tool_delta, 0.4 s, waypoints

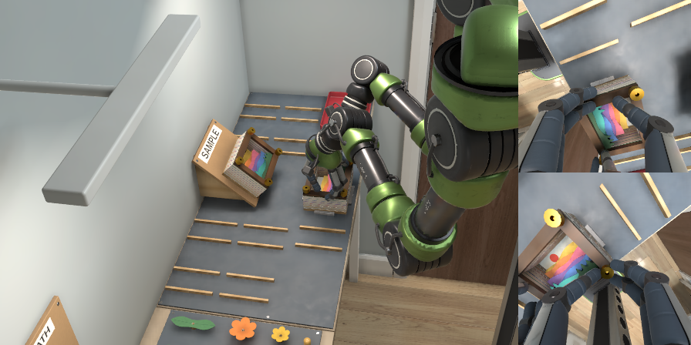R 148 1053 1310, 0 100 0, 76 0 66, 11, tips 0 -13 145, 12 16 147, -12 13 147. L 75 1055 1200, 0 100 1, -79 -1 62, 22, tips 0 20 145, 12 -19 147, -12 -19 146. Base. Camera 1128, -5 63 77, 100 8 0

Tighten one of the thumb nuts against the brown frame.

R501500501500500514489t500509496i500492497m500492497 L501499505501500500499t500500500i500500500m500502500 B500500500
